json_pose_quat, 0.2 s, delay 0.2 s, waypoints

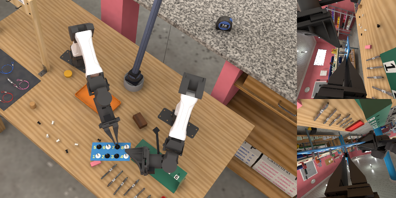R 389 163 180, 49 77 -40, -79 59 15, 7. L 380 216 154, 50 -85 -15, -8 12 -99, 3. Camera 929 503 1534, -49 -22 -84, -54 84 10
{"right": {"position": [0.389, 0.163, 0.180], "rotation": [0.456, -0.338, 0.766, 0.302], "gripper": 0.007}, "left": {"position": [0.380, 0.216, 0.154], "rotation": [0.169, -0.201, 0.730, -0.631], "gripper": 0.003}}

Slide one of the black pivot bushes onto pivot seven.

{"right": {"position": [0.391, 0.163, 0.176], "rotation": [0.497, -0.329, 0.735, 0.324], "gripper": 0.006}, "left": {"position": [0.383, 0.218, 0.152], "rotation": [0.175, -0.207, 0.732, -0.625], "gripper": 0.000}}
